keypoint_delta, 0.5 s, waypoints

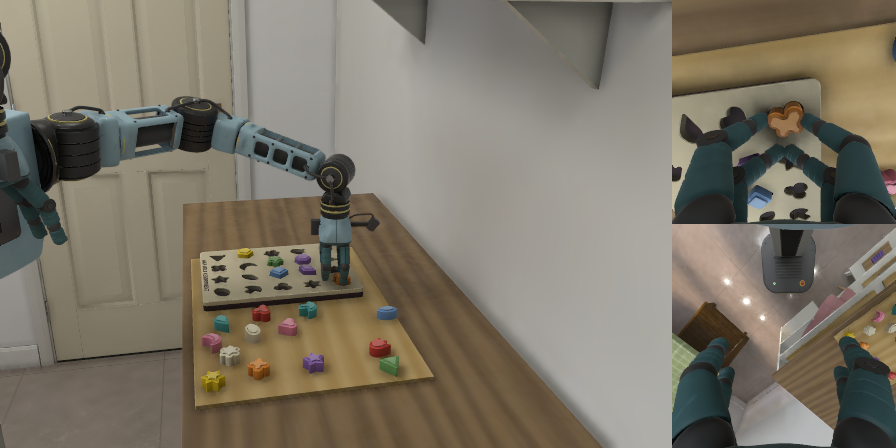R -386 293 666, 0 100 0, 48 0 87, 112, tips 19 -66 131, 19 66 131, -19 66 131, -19 -66 131. L 4 568 1187, -1 100 0, 9 0 -100, 30, tips 19 23 131, 19 -23 131, -19 -6 127, -19 8 127. Base. Camera 1513, 1 36 93, 100 -2 0

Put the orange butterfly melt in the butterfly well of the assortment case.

R500500500500500500500500500 L500495500502499486500499513t500508500i500493500m500484503r500515503 B500500500
